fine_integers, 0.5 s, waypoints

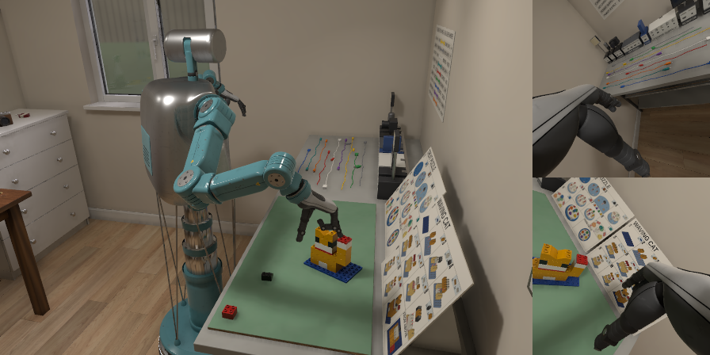R 152 -702 234, 0 0 -100, 96 -29 0, 65, tips 15 -8 124, 15 100 126, 6 44 74. L 350 446 276, 0 0 -100, -100 0 0, 96, tips 15 12 123, 21 -106 124, 4 -106 125. Base. Camera -342 -1475 781, 38 84 -39, 91 -42 -3
15235,-70165,23415,-25232,-18677,-55,6452,1490,-769,12437,1502,10003,12552,630,4362,7395,34962,44605,27641,22197,-22215,7,9600,1513,1197,12310,2121,-10565,12425,411,-10618,12530,0,0,0

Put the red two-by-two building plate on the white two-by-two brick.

done
